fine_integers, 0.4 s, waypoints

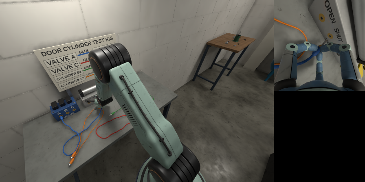R 597 -146 44, 64 -17 -75, 14 -93 33, 10, tips 0 -14 133, 9 5 132, -13 8 133. Base. Camera 19 143 704, 44 -59 -68, -80 -59 0
59699,-14601,4411,26813,3586,9554,1048,0,-1427,13270,886,512,13155,-1309,774,13315,0,0,0

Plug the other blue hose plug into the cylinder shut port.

61472,-15008,4299,26440,3973,10083,0,0,-892,12906,786,412,13054,-695,265,12815,-3,-23,0
